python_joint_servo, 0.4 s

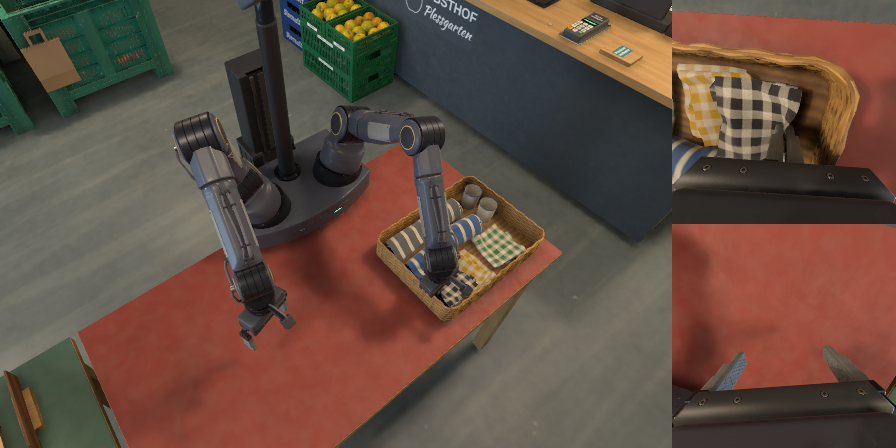R joints -9 22 -28 98 -11 57 -31, 442 -346 193, 0 0 -100, 34 -94 0, 110. L joints -13 62 -5 73 -33 56 36, 570 141 34, -1 20 -98, 7 -98 -20, 2. Torso joints 534. Base. Camera 907 -464 1216, -48 34 -80, 59 81 -1
right.servo_j([-0.150, 0.376, -0.489, 1.712, -0.196, 0.992, -0.548])
right.gripper.move(0.110)
left.servo_j([-0.224, 1.089, -0.092, 1.277, -0.568, 0.977, 0.621])
left.gripper.move(0.002)
torso.move(0.534)
base.move(0.000, 0.000, 0.000)

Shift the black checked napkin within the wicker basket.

left.servo_j([-0.224, 1.089, -0.091, 1.275, -0.567, 0.979, 0.620])
left.gripper.move(0.013)
